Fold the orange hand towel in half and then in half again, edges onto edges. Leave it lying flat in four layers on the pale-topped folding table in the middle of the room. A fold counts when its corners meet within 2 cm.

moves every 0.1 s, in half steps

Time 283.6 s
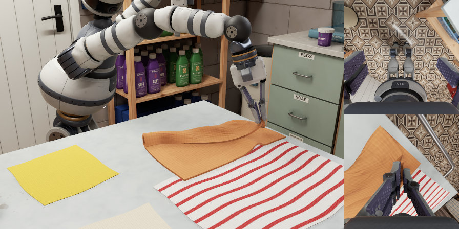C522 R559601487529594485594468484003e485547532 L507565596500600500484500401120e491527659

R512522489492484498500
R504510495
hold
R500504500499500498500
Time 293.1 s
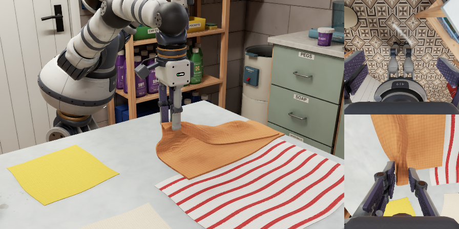C522 R502589456501600500545499411025e465537513 L507565596500600500484500401120e491527659

R528490451480476488500
R529498450476480486500
R529504450476484486500
R528506455479488487500
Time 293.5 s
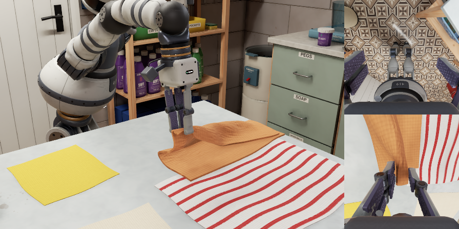C522 R507588447509599487557484419025e464539511 L507565596500600500484500401120e491527659

R524504461482490487500
R514502476
hold
R502502499497500499500
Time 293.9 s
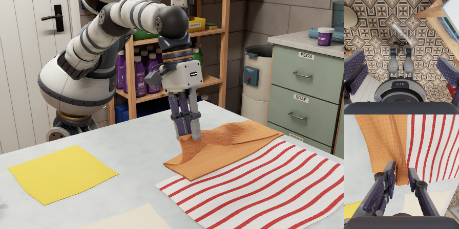C522 R511589440517596478560472425025e464540510 L507565596500600500484500401120e491527659

hold
hold
hold
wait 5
R501484506500498500500
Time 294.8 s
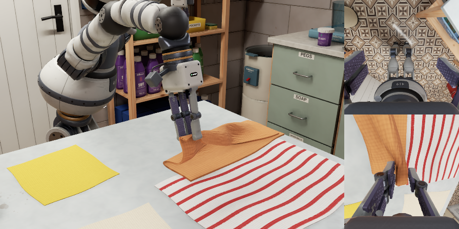C522 R511589440517596477560471425025e464540510 L507565596500600500484500401120e491527659

R502468512500496500500
R502462517500494500500
R501468515498494501500
R502480508
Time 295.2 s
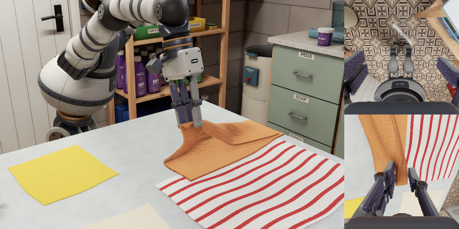C522 R511582443518596477563471428025e463537512 L507565596500600500484500401120e491527659

R502492504500498500500
hold
hold
hold
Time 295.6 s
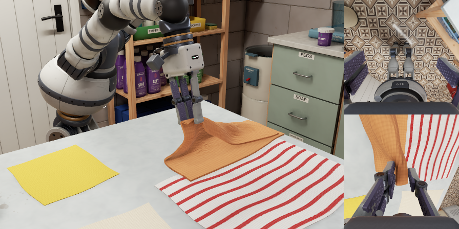C522 R511581444518596477563471428025e463537512 L507565596500600500484500401120e491527659

hold
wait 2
R498498501
R494490510503500501500
R489480522506500503500
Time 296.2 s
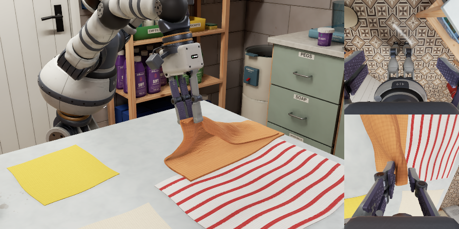C522 R511581445518596478563471428025e463536513 L507565596500600500484500401120e491527659

R484480529508502507500
R479486532512502509500
R474502532516500512500e504498507
R472514532517500514500
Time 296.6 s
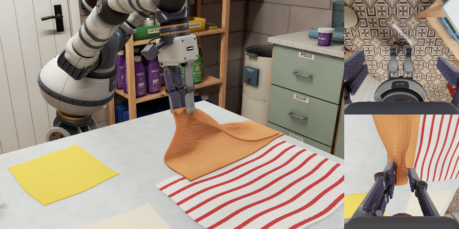C522 R507578450513598484564479426025e463534515 L507565596500600500484500401120e491527659

R474524523517500514500
R478528514514500513500
R483530502511500508500
R489528497507500505500
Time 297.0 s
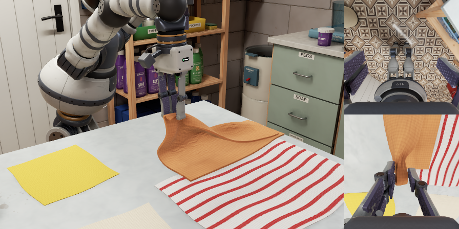C522 R502583455504600496565494424025e463535513 L507565596500600500484500401120e491527659

R495516496
R499506498
hold
hold
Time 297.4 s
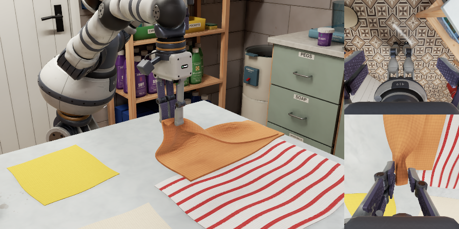C522 R501586454503600497565496424025e463537512 L507565596500600500484500401120e491527659

hold
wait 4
R505510484496500497500
R509520467490500494500
R513528461489498492500
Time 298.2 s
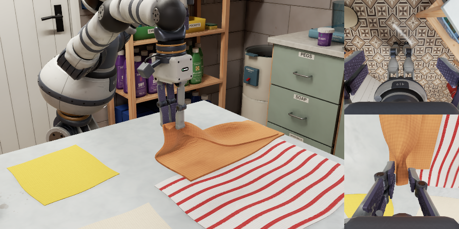C522 R502588451504600494565493425025e464538511 L507565596500600500484500401120e491527659

R513528461489498492500
R513530461489500492500
R514532463489500492500
R514532467489500492500
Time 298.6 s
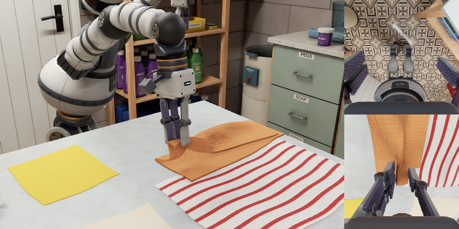C522 R504594444509599488565485426025e464542508 L507565596500600500484500401120e491527659

R513530470489500492500
R512528473490500494500
R512526475493500495500
R511524478493500495500
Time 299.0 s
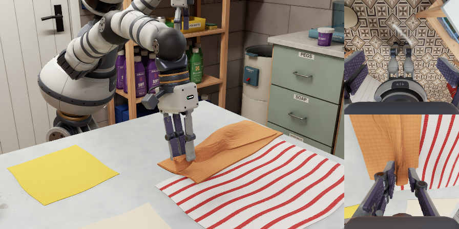C522 R507601437514597480564476427025e465546506 L507565596500600500484500401120e491527659

R510520481493500495500
R505512488
hold
hold
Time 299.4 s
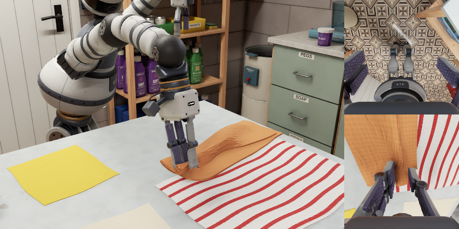C522 R509603434516596477564472428025e465547505 L507565596500600500484500401120e491527659

hold
hold
hold
R499494503500496500500
R497482506501492502500
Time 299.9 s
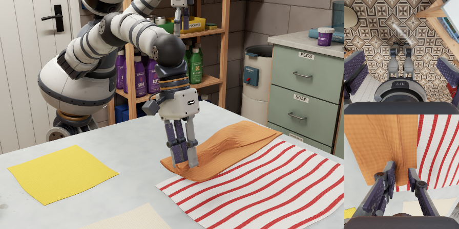C522 R508602435516596477565472429025e465546505 L507565596500600500484500401120e491527659

R494476510502492504500
R492474514503494505500
R490476519505496504500
R489478522506496506500
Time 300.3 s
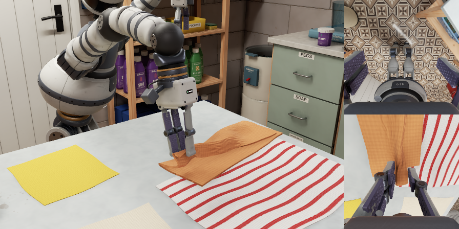C522 R507597437515597480569475432025e463543507 L507565596500600500484500401120e491527659

R488480525507498505500
R489484522507500505500
R493490513
hold
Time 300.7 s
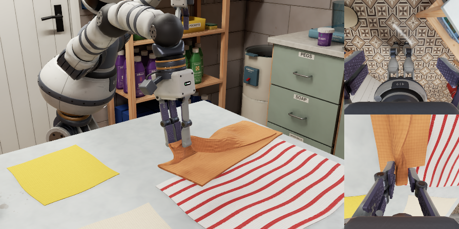C522 R505594441511598484570481431025e463541508 L507565596500600500484500401120e491527659

hold
hold
hold
hold
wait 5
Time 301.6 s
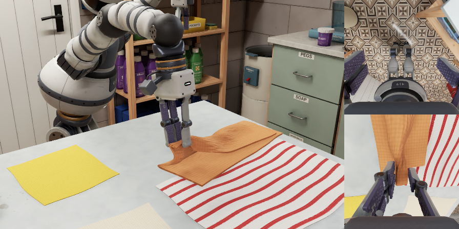C522 R505594441511598484570481431025e463541508 L507565596500600500484500401120e491527659

R503510496500498500500
R502518492
R502522487497498499500
R505518488497498499515
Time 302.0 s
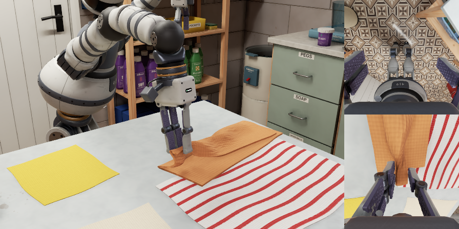C522 R505597440512598483571480433025e463543507 L507565596500600500484500401120e491527659

R503512494
hold
hold
hold
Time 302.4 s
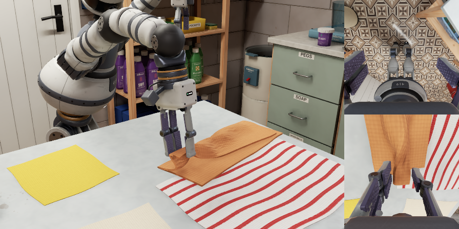C522 R506598439512598483571480433040e464544506 L507565596500600500484500401120e491527659

hold
R502500499500500500526
R508502493496500497500
R516506487492500493500
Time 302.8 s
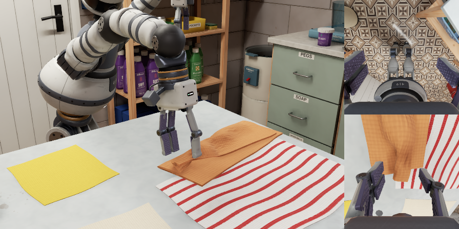C522 R507599438513597481571478433066e464544506 L507565596500600500484500401120e491527659

R524508478488500491500
R530508472487500489500
R530506472484500488500
R529498475484500488500
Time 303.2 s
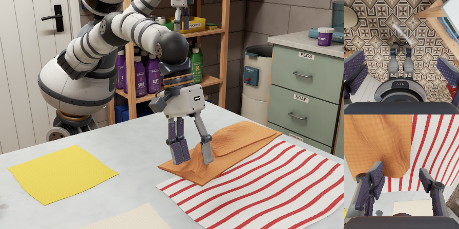C522 R512600433519594473569467435066e465546506 L507565596500600500484500401120e491527659

R522478481487500489500
R514462488489500492500
R507452496492498493500
R504452503494500494500
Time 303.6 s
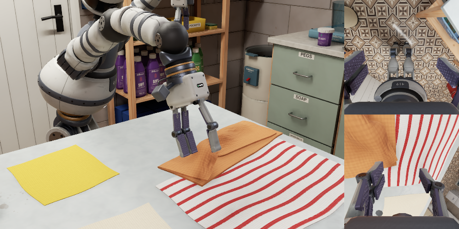C522 R515593430525590466567458439066e464544507 L507565596500600500484500401120e491527659

R501470502496500497500
hold
hold
hold
